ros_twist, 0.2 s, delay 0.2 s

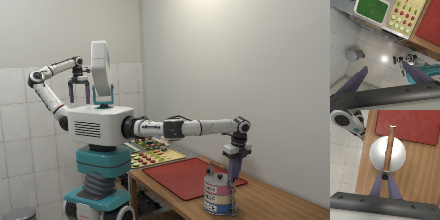R 131 -680 1007, 8 16 -98, 87 -50 -1, 21. L 299 396 1285, 0 0 -100, 0 -100 0, 128. Base. Camera -1226 -1109 1568, 86 49 -17, 49 -87 -3

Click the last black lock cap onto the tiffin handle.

right_twist: {linear: {x: -0.001, y: 0.000, z: -0.032}, angular: {x: 0.00, y: 0.00, z: 0.00}}
right_gripper: {position: 0.000}
left_twist: {linear: {x: 0.000, y: 0.000, z: 0.000}, angular: {x: 0.00, y: 0.00, z: 0.00}}
left_gripper: {position: 0.128}
cmd_vel: {linear: {x: 0.000, y: 0.000}, angular: {z: 0.00}}
